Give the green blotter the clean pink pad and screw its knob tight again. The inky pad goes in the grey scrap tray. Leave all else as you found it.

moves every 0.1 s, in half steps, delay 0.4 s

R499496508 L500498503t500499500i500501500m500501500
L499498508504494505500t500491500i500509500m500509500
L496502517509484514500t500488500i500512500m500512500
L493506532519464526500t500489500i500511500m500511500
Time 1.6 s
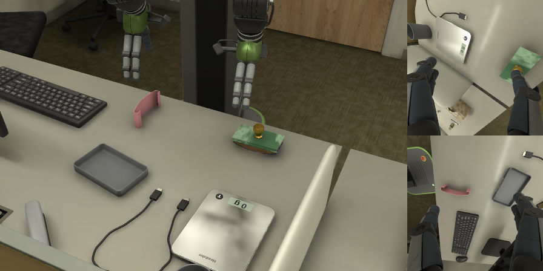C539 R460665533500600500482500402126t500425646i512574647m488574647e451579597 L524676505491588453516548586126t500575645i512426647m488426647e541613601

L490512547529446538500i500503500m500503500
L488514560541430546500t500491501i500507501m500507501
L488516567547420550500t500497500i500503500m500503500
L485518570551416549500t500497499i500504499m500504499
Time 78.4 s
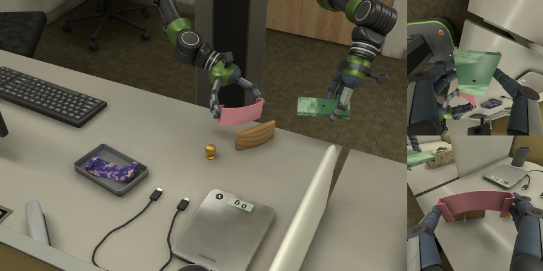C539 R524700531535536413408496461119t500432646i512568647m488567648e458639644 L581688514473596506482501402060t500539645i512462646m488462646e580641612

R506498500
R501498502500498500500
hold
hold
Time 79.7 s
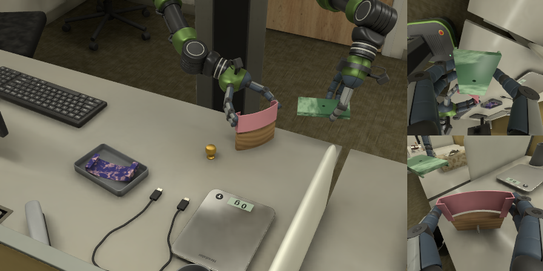C539 R533701527545535418412501452119t500432646i512568647m488567648e462641634 L581688514473596506482501402060t500539645i512462646m488462646e580641612

R500510503
R500508503
hold
hold
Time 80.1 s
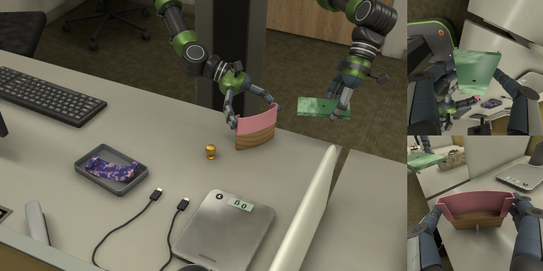C539 R533703527545534417412501453119t500432646i512568647m488567648e463641633 L581688514473596506482501402060t500539645i512462646m488462646e580641612

hold
hold
R498512501
R498524501
R498542501498500501500
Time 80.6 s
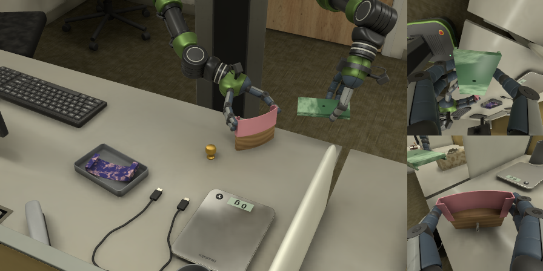C539 R533705527545534417412500453119t500432646i512568647m488568648e463641632 L581688514473596506482501402060t500539645i512462646m488462646e580641612

R500550503
R500550503500500503500
R500544503503500503500
R503530500511506507500
R509516498522512510500
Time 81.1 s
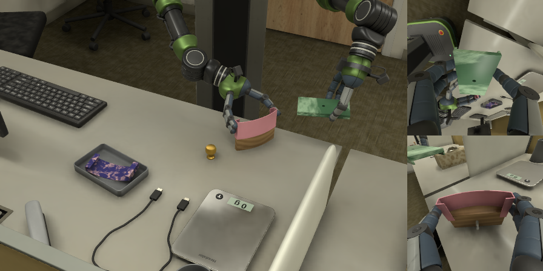C539 R533708527545534417412500453119t500432646i512568647m488568648e464641631 L581688514473596506482501402060t500539645i512462646m488462646e580641612

R516502497534520516500
R517492496542526519500
R518486493547532518500
R518486490551534517500
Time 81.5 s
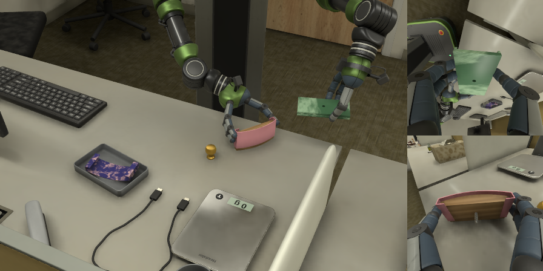C539 R533716527543537417411499454119t500431646i512568647m488568648e466641626 L581688514473596506482501402060t500539645i512462646m488462646e580641612

R517488486554536515500
R513490484557536512500
R510492484559536511500
R507496484559538508500
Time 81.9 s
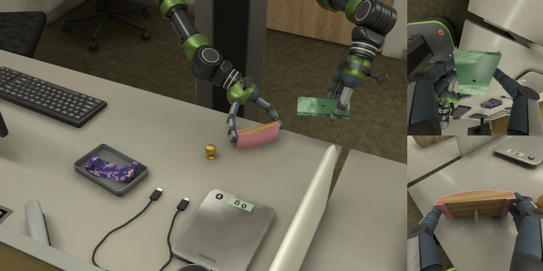C539 R535716526529556422407499464120t500431646i512569647m488568647e465641628 L581688514473596506482501402060t500539645i512462646m488462646e580641612

R504498483560538507500
R501500483561538504500
R497502484562536500500 L495508507500502500500
R496506485561536495500 L487522516498506501500
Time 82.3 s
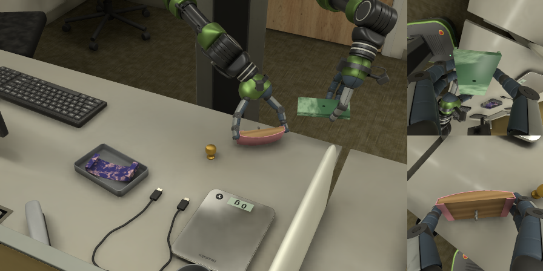C539 R538715524511579439401500483120t500431646i512569647m488569647e468641622 L581688514473596506482501402060t500539645i512462646m488462646e580641612

R494508487562536493500 L476546531498512501500i500513499m500513498
R493510488559536490500 L466570547498520501500
R491512489559536487500 L459588557501524502500
R488514492557536484500 L455596561500526503500
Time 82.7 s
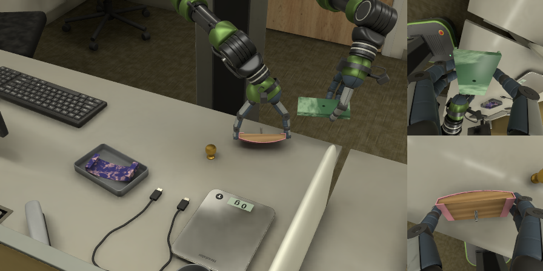C539 R538715521498595468400500504120t500431645i512569647m488569647e476640610 L581688514473596506482501402060t500539645i512462646m488462646e579641613

R488514492554534483500 L454596560500524503500
R488512495547530484500 L453592555500524503500
R490508498532520489500 L452580543500520503500
R494504500518512493500 L451562525
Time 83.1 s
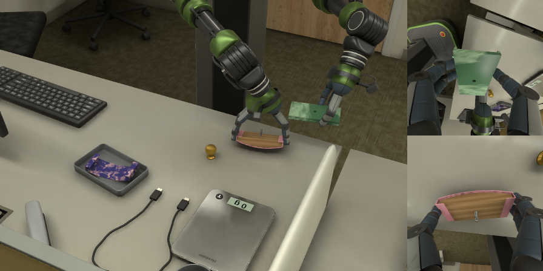C539 R537717520502600506404500526120t500431645i512569647m488569647e482634593 L575700521473596509471500404060t500538645i512462647m488462646e578641619

L455542512
L461526504
L473514499
hold
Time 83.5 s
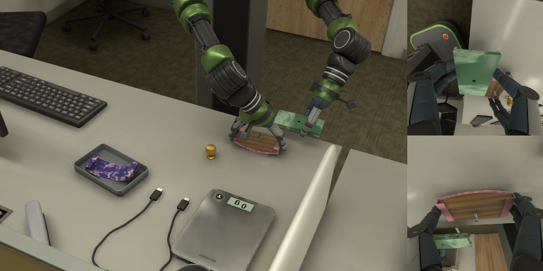C539 R536719519512595529409499540120t500431645i512569647m488569647e483630583 L569714529473595512460500408060t500538645i512462647m488462646e577641622

hold
hold
L498498501
hold
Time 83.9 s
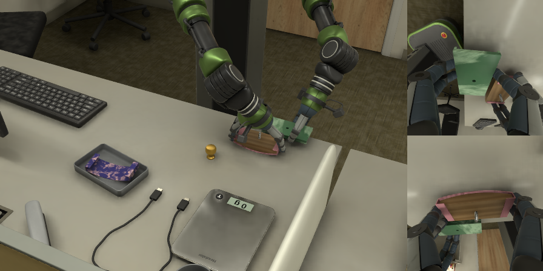C539 R535720519514594531409499542120t500431645i512569647m488569647e483629582 L562720530473595512458500409060t500538645i512462647m488462646e577641622

L498498501
L497498497500500497500
L496496493500500494500
L494496490
L494496490
L492498491
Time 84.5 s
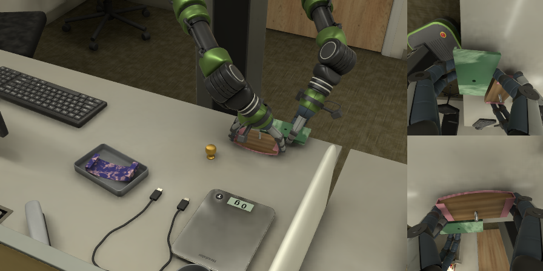C539 R536720519514594531409499542120t500431645i512569647m488569647e483629582 L561720530472595512458500409060t500538645i512462647m488462646e577641621

Rt500508503i500492502m500493502 L495498494
Rt500502501i500498501m500498501
Rt500499500i500501500m500501500
Rt500498500i500503500m500502500
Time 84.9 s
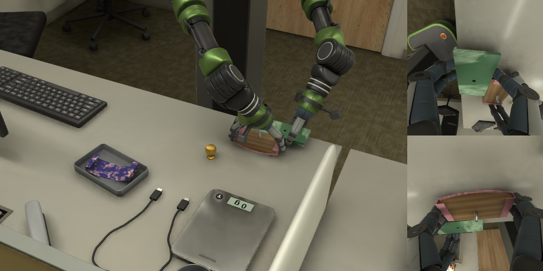C539 R535720519514594531409499542120t500431645i512569647m488569647e483629582 L561720528475596513458501409060t500538645i512462647m488462646e577641620

Rt500497500i500503500m500502500
Rt500497500
Rt500497500m500501500
Ri500501500m500501500
Rm500502500
hold
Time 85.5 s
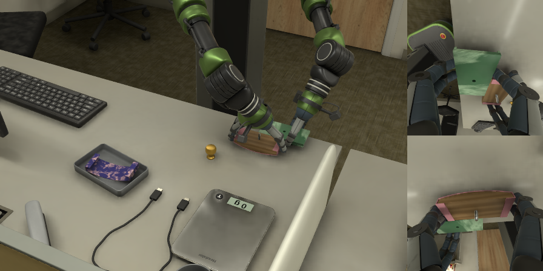C539 R536720519514594531409499542126t500428645i512572647m488571647e483629582 L560720527475596513458501409060t500538645i512462647m488462646e577641619

hold
R498488501
R498476501
R497458500499498498500
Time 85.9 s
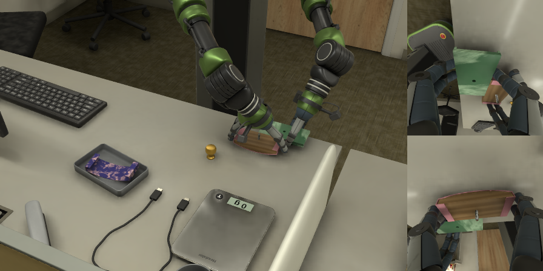C539 R535720519514594531409499542126t500425645i512574647m488573647e483629582 L560720527475596513458501409060t500538645i512462647m488462646e577641619

R495446497499494498500
R491444495495478494500 L500496503
R485452494491460489500t500505500i500496500m500496499 L501490504
R476464494486436483500t500512500i500488500m500488499 L498478504
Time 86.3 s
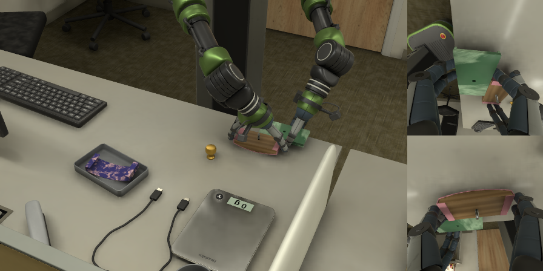C539 R535718519514594531409499542126t500425645i512574647m488574647e483630583 L560720527475596513458501409060t500538645i512462647m488462646e577641619

R472472492482420479500t500512500i500488500 L493466504
R470478492481408477500t500511500i500489500m500489500 L482456497
R470480492479404475500t500511500i500489500m500488500 L471454490
R470482492479402478500t500511500i500489500m500488500 L455464480
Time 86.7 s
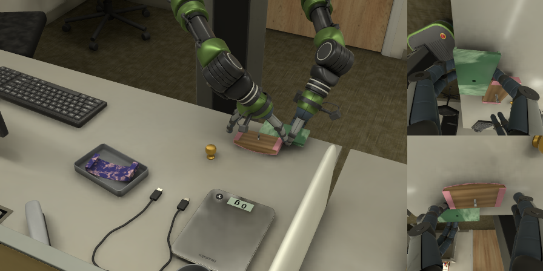C539 R534710518513594530406502533126t500426646i512573647m488573647e481631584 L560720527475596513458501409060t500538645i512462647m488462646e577641619

R470484492479402478500t500511500i500489500m500488500 L440478472499500498500
R471486493479402481500t500511500i500489500m500488500 L431490467
R468490493477402482500t500511500i500489500m500488500 L429496465
R469494494476402486500t500511500i500489500m500488500 L439498470
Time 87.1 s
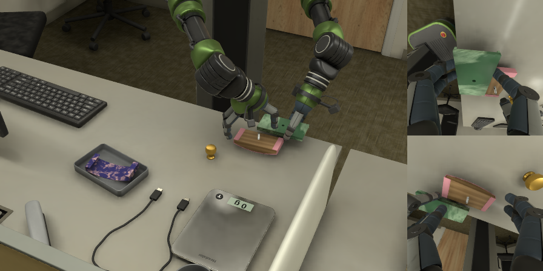C539 R529706516511596525404517479096t500443646i512556647m488556647e481626576 L558713527475596512458501409060t500538645i512462647m488462646e577641620

R469496494471402488500t500511500i500488500m500489500 L452500480
R471498496458410491500t500503500i500497500m500497500 L473498489
R470498499444420492500t500501500i500499500m500499500 L486498496
R470498502435418494500t500503500i500498500m500498500
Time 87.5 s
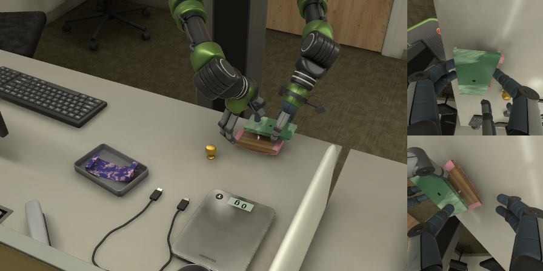C539 R524705515509598518432520429069t500456646i512543647m488541647e483621569 L547711521476596512458501409060t500538645i512462647m488462646e576641614

R469496500436408499500t500516497i500487498m500488498
R469498497450394506500t500504500i500495500m500497500
R468502493466384513500 L500498500499500498500
R468506490488382520500t500495501m500503501
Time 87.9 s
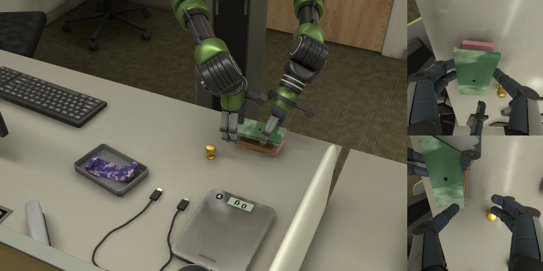C539 R520705513510599503471505404056t500462646i512537647m488535647e483625574 L542712519476596512458501409060t500538645i512462647m488462646e575641612

R470510489506386526500
R471510488519392531500 L500498503
R473512489523400533500
R471514490519404529500
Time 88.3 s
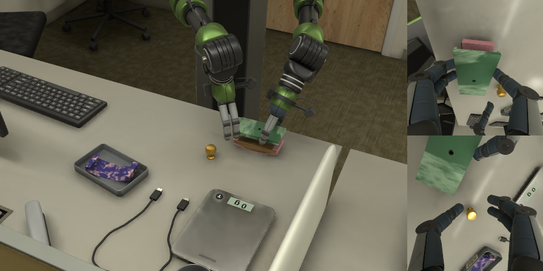C539 R515704512515596478525475407044t500469645i512530647m488530646e480632587 L542711519476596512458501409060t500538645i512462647m488462646e575641612

R471514493511406522500 L500498503
R472512495504418515500
R479508497499434508500
R486504499500458506500
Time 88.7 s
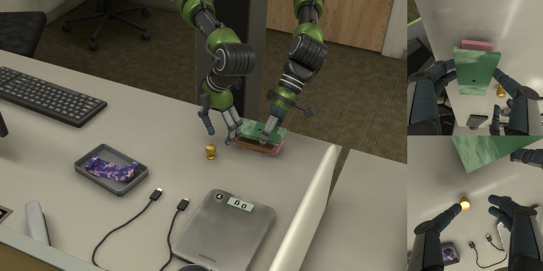C539 R510707510510599493578488439047t500467646i512531647m488532647e485628581 L542712519476596512458501409060t500538645i512462647m488462646e575641613

hold
hold
hold
hold
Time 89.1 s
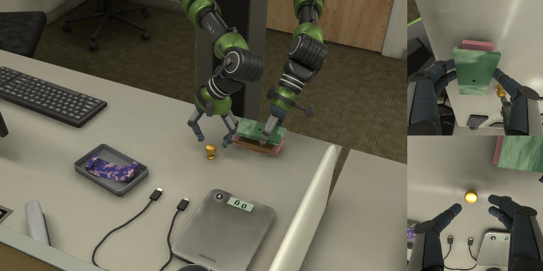C539 R505709509501600500598499482047t500467646i512531647m488532647e487628581 L542712519476596512458501409060t500538645i512462647m488462646e575641613

hold
hold
hold
hold
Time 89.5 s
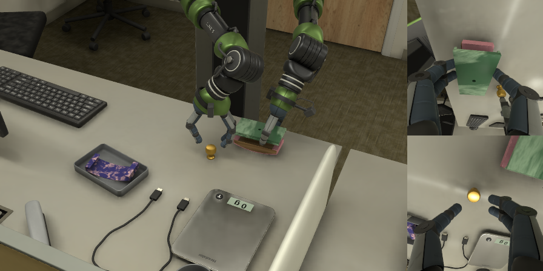C539 R504709508500600500600500492047t500467646i512531647m488532647e487628582 L542712519476596512458501409060t500538645i512462647m488462646e575641613

R496508511499500498500 L497500503
R493520516497500500500t500504500i500495500m500496500 L497502503500500497500
R491532518t500505500m500495500 L495504504
R493540511t500505500i500495500m500495500 L498506504
R497538505t500504499i500497499 L500508503
R500532503t500511497i500491498m500492498 L501512502
R500520503t500505500i500495500m500495500 L500514500
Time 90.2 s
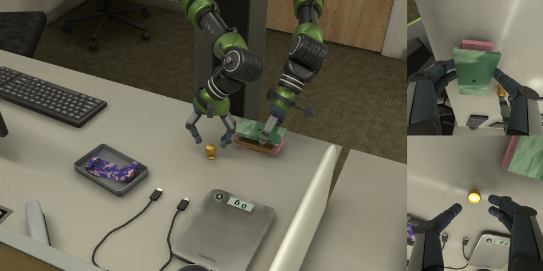C539 R504710509500600500600500491046t500468646i512531647m488531647e486629583 L542712519476596512458501409060t500538645i512462647m488462646e575641613

Rt500503501m500496500 L500514500
Rt500502502i500497501m500497501 L498512501
Rt500505499i500496499m500496499 L498508501
Rt500517494i500486496m500487496
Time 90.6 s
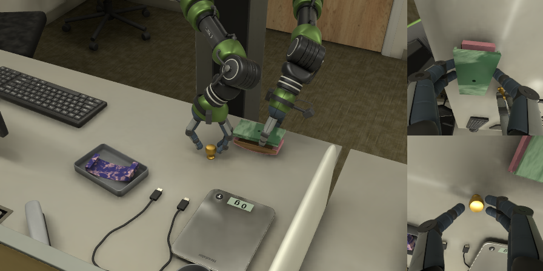C539 R503717510500600499600500491029t500477644i512522646m488523646e487628582 L542714519478597512458501409060t500538645i512462647m488462646e575641612

Rt500502500i500499500m500499500
Rt500504499i500496499m500496499
Rt500508497i500493498m500493498
Rt500510497
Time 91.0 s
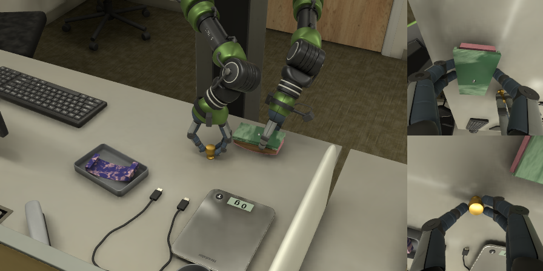C539 R503718511500600499600500491023t500480645i512519646m488520646e487628582 L542716519477597512458501409060t500538645i512462647m488462646e575640611

Rt500509497
R498496501t500507498 L500498503499502498500
R498490501i500494498m500494498 L500500503
R498482501t500506498 L500502503500502500500
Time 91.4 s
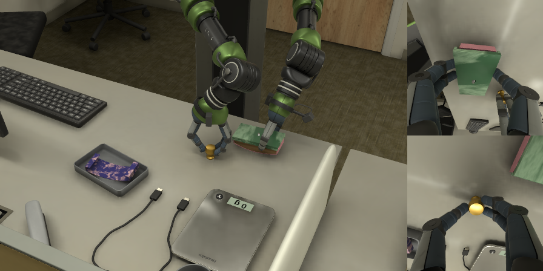C539 R503718511500600499600500491021t500481645i512519646m488519646e487628582 L542716519478597512458501409060t500538645i512462647m488462646e575640611

R500474503i500495498 L501504502500500503500
R500470503m500495499 L501504502
R500468503 L501504502
R500470503 L500502503499500498500
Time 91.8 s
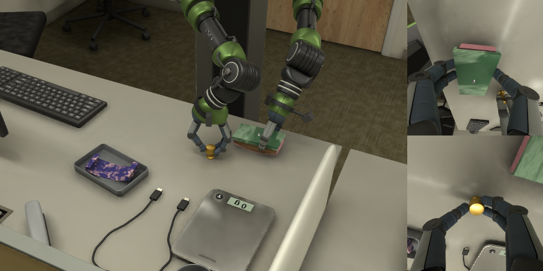C539 R503717510500600499600500491020t500481645i512519646m488520646e487629582 L542716519478597511457501410060t500538645i512462647m488462646e575640612

R498474501 L500504503
R498480501 L498504504499500496500
hold
hold
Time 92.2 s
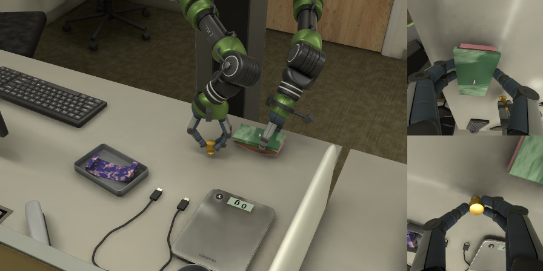C539 R503714510500600499600500491021t500481645i512519646m488520646e486630584 L542717519477597511457501410060t500538645i512462647m488462646e575640611

L500502503
hold
hold
L498500504500500494500
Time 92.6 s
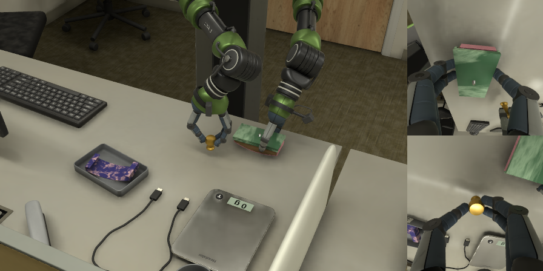C539 R503710511500600499600500491021t500481645i512519646m488520646e485630585 L542717519478597511457500410060t500538645i512461647m488462646e575640612

L497496503498500488500
L497494503
L497492503
hold
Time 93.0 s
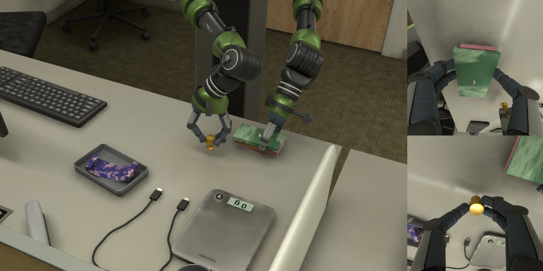C539 R503710511500600499600500491021t500481645i512519646m488520646e485630585 L542717519479597511457500410060t500538645i512461647m488462646e575640612

hold
hold
hold
Rm500494498
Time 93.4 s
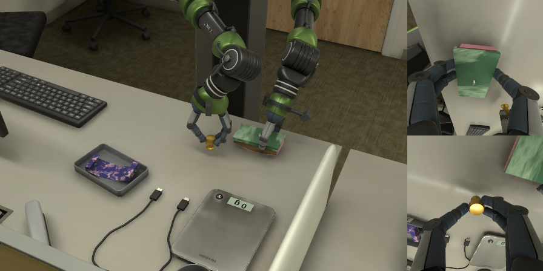C539 R503710510500600499600500491021t500481645i512519646m488520646e485630585 L542717519483598510457502409060t500538645i512461647m488462646e575641612

L500496500
hold
hold
L500498500501500504500
L500500500499502508500
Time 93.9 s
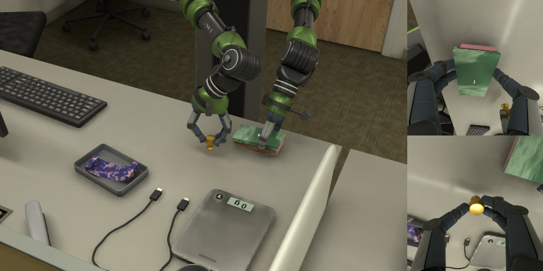C539 R503710510500600499600500491021t500481645i512519646m488520646e485630585 L542717519483598510458502409060t500538645i512461647m488462646e575641612

L501502502501502510500
L501504502501500507500
L501504502
L500504500500500500500
L498502501499500498500
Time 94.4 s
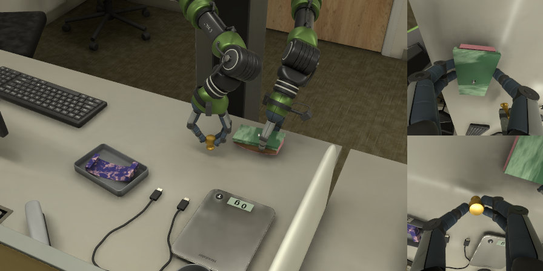C539 R503710511500600499600500491021t500481645i512519646m488519646e485630585 L542716519481598510457501410060t500538645i512461647m488462646e575640612

L500502503497500497500
hold
hold
hold
